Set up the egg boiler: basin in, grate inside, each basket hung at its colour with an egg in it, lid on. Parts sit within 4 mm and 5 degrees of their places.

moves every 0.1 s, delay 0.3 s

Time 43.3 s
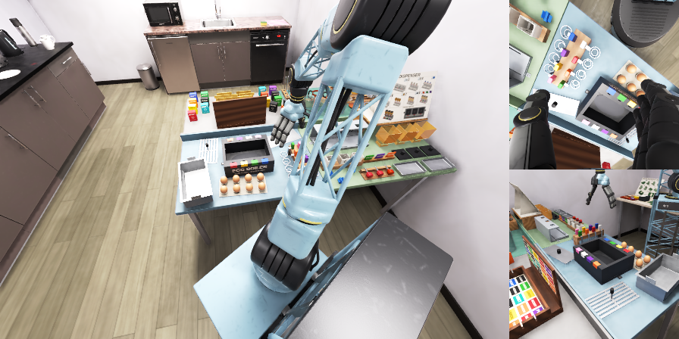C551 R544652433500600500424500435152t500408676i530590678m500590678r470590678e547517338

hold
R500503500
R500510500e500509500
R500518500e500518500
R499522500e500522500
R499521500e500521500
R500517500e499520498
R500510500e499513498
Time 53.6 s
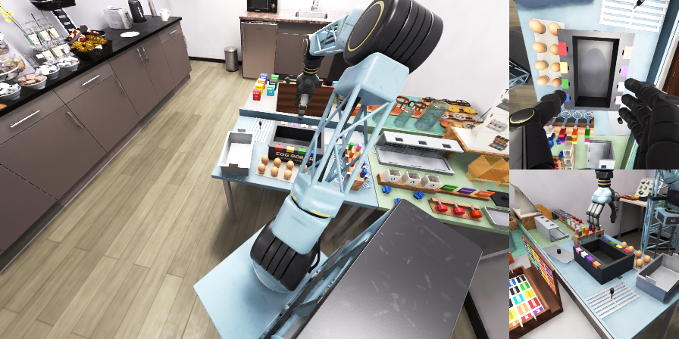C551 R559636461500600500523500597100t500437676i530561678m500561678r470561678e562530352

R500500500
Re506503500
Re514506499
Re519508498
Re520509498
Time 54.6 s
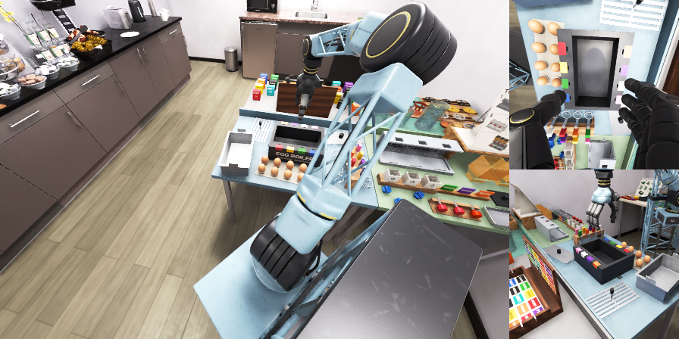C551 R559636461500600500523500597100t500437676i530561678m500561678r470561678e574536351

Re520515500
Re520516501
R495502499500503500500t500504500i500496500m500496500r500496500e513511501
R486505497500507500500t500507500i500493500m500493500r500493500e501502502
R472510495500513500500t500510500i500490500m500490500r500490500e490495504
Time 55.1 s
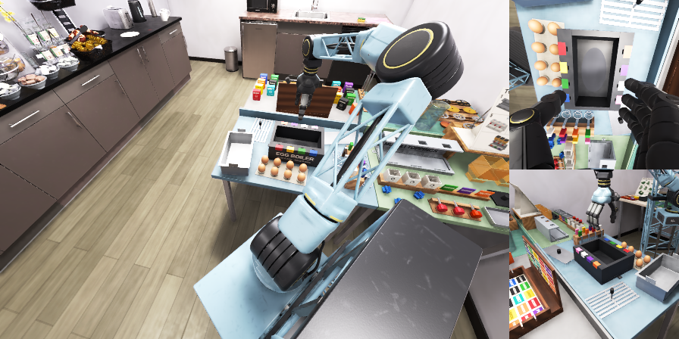C551 R559636461500600500523500597100t500437676i530561678m500561678r470561678e585543351

R459514494500520500500t500510500i500489500m500489500r500489500e481490506
R450518492500525500500i500488500m500488500r500488500e474488508
R443519491500528500500t500505500i500488500m500488500r500488500e470487510
R440521490500530500500t500506500i500489500m500489500r500489500e467488511
R439521490500530501500t500509500i500495500m500495500r500495500e465489512
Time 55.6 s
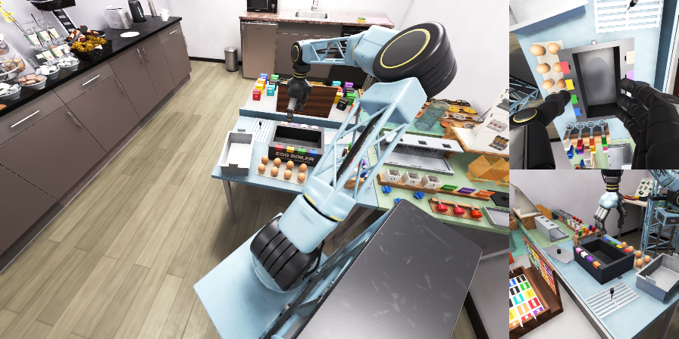C551 R540643458500600500555500584075t500448676i530546678m500546678r470546678e578541354

R439521490500530501500t500511500i500496500m500496500r500496500e464492513
R439520490500530500500t500507499i500496500m500496500r500496500e463494514
R440521490500530500500t500501500i500499500m500499500r500499500e462495515
R440521490501530500500t500501500i500499500m500499500r500499500e461497515
R442520490501529500500t500502500e462499514
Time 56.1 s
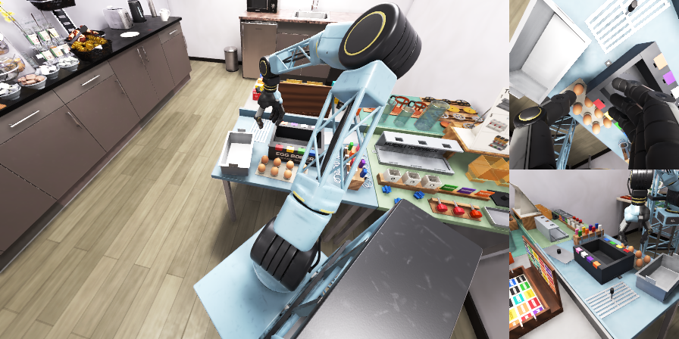C551 R507655453500600499591500541055t500459676i530537678m500537678r470537678e559536361

R447519491500527501500
R457515493500522501500e473503511
R470511495500515500500e488506510
R483506497500509500500e498506508
R493502499e502503503
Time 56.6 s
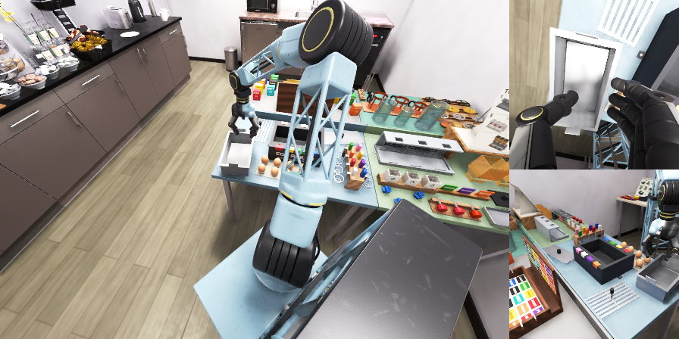C551 R481664448500600500600500497054t500460676i530537678m500537678r470537678e540536368

hold
hold
hold
hold
R499507498t500502500i500498500m500498500r500498500
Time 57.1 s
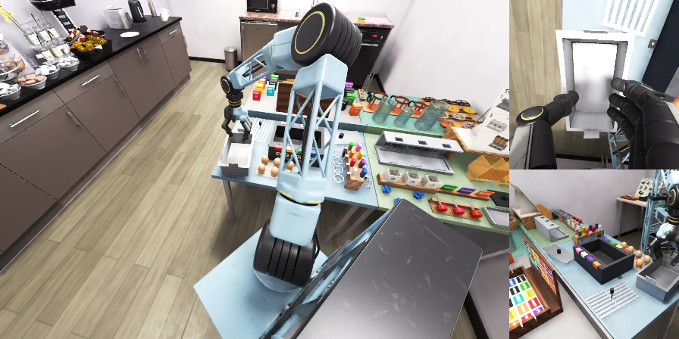C551 R477666447500600500599500489054t500460676i530537678m500537678r470537678e539537370

R499514495t500505500i500495500m500495500r500495500e505506505
R498518493t500509500i500491500m500491500r500491500e506507506
R499518492t500511500i500489500m500489500r500489500e503506505
R497518493t500512500i500488500m500488500r500488500e500505505
R497519493t500512500i500488500m500488500r500488500e503508507
R499519494i500493500m500493500r500493500e504509508
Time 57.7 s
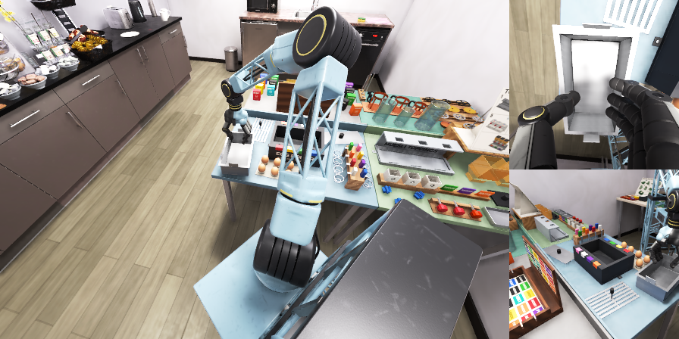C551 R476673445500600500599500489039t500467676i530530678m500530678r470530678e540540373

R499519495t500508498i500496499m500496499r500496499e503508508
R499519497501499500500t500501500i500499500m500499500r500499500e504510509
R499520497t500503500i500496500m500496500r500496500e504512509
R500520498t500505498i500498499m500498499r500498499e502511509
R499520499t500516494i500492497m500492497r500492497e503513511
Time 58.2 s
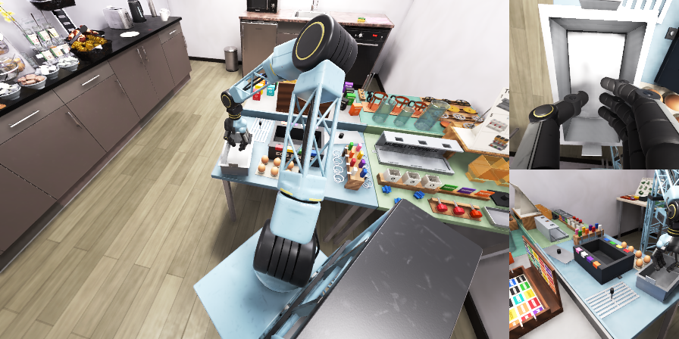C551 R475682442500600500599500490016t500479675i530519678m500519678r470519678e542545377

R500520500t500501500i500499500m500499500r500499500e504514511
R501520500t500503499i500498500m500498500r500498500e506516511
R500518500t500507497i500495499m500495499r500495499e504514510
R500516500t500497502i500501501m500501501r500501501
R500510500t500503500i500499500m500499500r500499500
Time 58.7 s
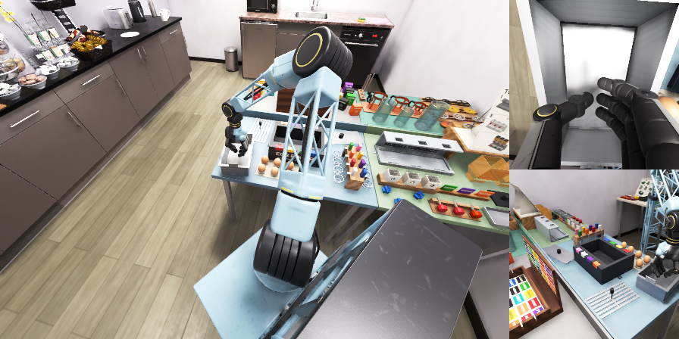C551 R475693441500600500600500490004t500487673i530514677m500514677r470514677e544553383

Rt500493504i500504502m500504502r500504502
hold
Rm500502501
Rt500497501
hold
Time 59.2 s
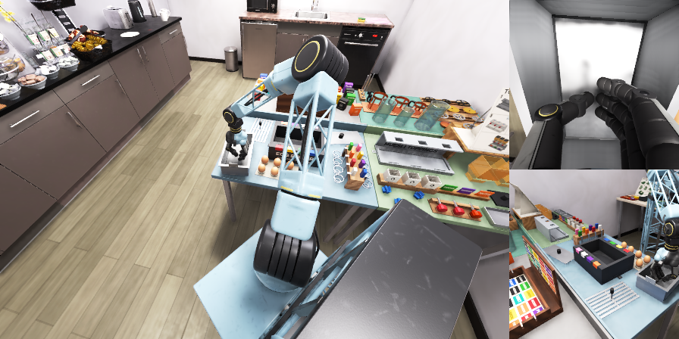C551 R475699442500600500600500490004t500487674i530514678m500514678r470514678e544555385

Rt500498500
hold
Rt500488500i500509500m500509500r500509500
Rt500486499i500508499m500509499r500508499
Rt500487498i500509500m500509500r500509500
Rt500487497i500510500m500510500r500510500
Rt500484499
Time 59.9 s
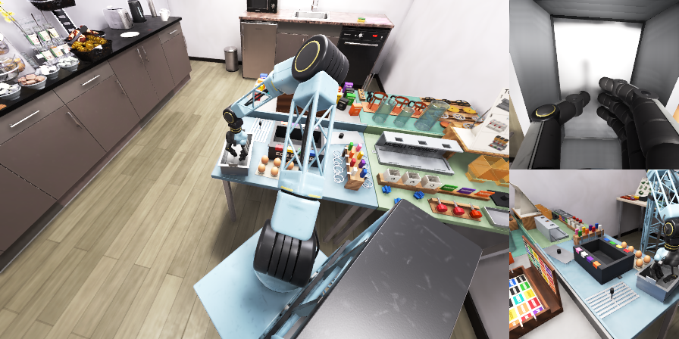C551 R475699441500600500600500490021t500476675i530520678m500520677r470520678e544555385

Rt500480501i500510500r500510500
Rt500475504m500511500
Rt500471505i500510500r500510500
Rt500469505i500511501r500511501
Rt500469504i500513502m500513502r500513502
hold
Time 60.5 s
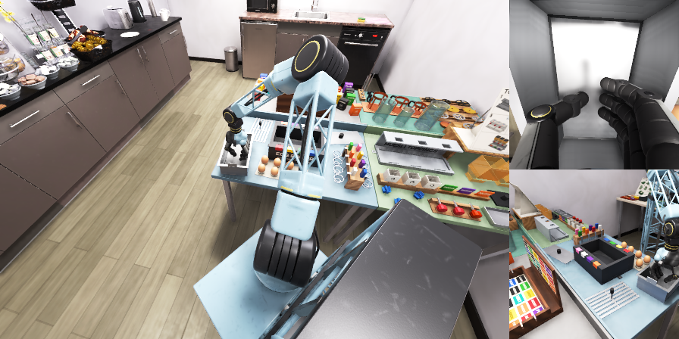C551 R475699442500600500600500490020t500475675i530519676m500519676r470519676e544555385

hold
hold
R500490500
R500478500
R499461500e506482484
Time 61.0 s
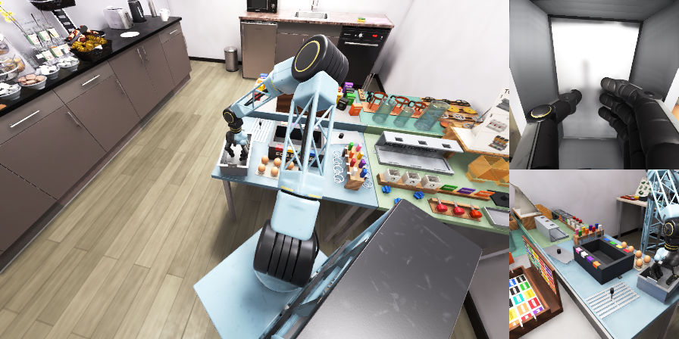C551 R475699442500600500600500490032t500464681i530520677m500520677r470520677e544555385

R500448500e510478479
R509440502500496500500e514476474
R519440504499491500500e520478473
R538455508499483500500e532489477
R555474513499475501500e543500482
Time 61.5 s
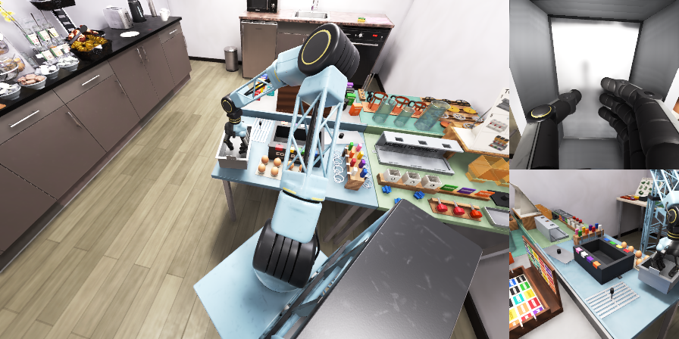C551 R478675442500600501600500495032t500464681i530520677m500520677r470520677e548545376

R566490515499470501500e549510487
R567496515500469500500e548515489
R566498515500470500500e546518488
R566499514500470500500e544520488
R567499514500470500500e542522488
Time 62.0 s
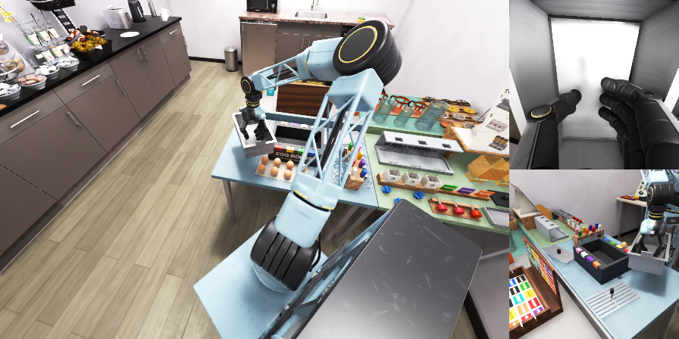C551 R505666448500600500592500539032t500464681i530520677m500520677r470520677e570546366

R566499515500470500500e539522488
R564499514500471500500e535523489
R563499513500472499500e532523490
R558499513500474499500e527522492
R551501511500477500500e522520494
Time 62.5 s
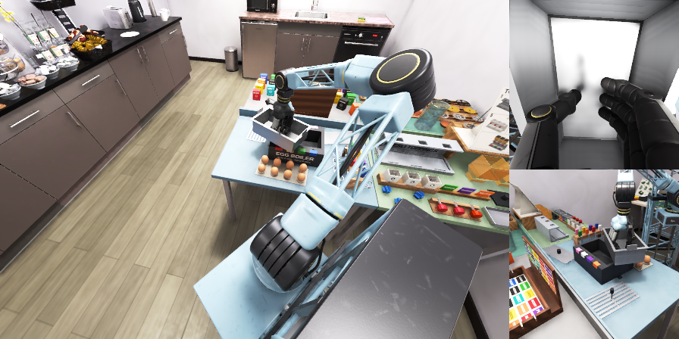C551 R543666457498600500550501586032t500464681i530520677m500520677r470520677e592558360

R532508507500485500500e514516498
R514514503500494499500e506511502
R502510501
hold
hold
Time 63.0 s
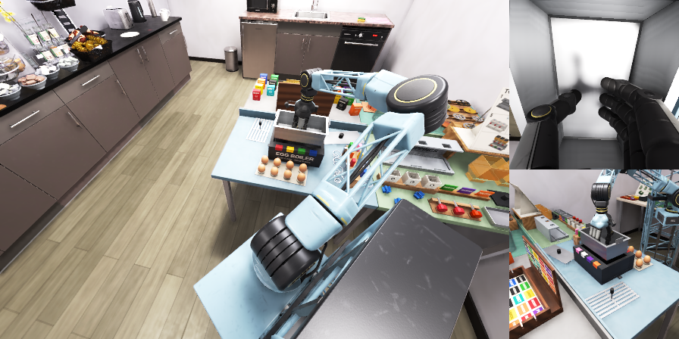C551 R562671461498600499523501597032t500464681i530520677m500520677r470520677e603569358

R499498500
hold
hold
hold
hold
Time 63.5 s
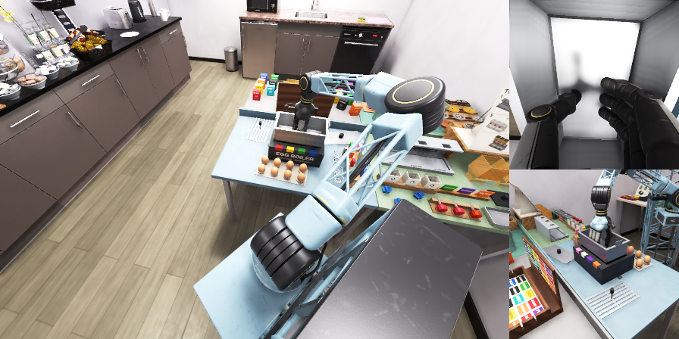C551 R562671461499600499523501597032t500464681i530520677m500520677r470520677e603570358

hold
R499499499
R499501499
R499502499
R499503500
R500503500
R500504499
R500503499
R501504499
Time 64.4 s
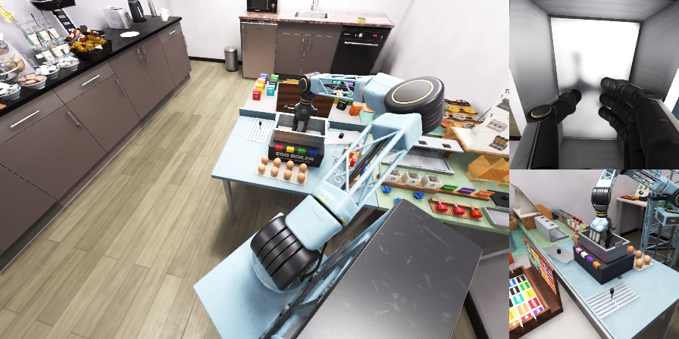C551 R562673461499600499523501597032t500464681i530520677m500520677r470520677e603570359

R501503499
hold
R501498499501501500500
hold
R501498499500501500500
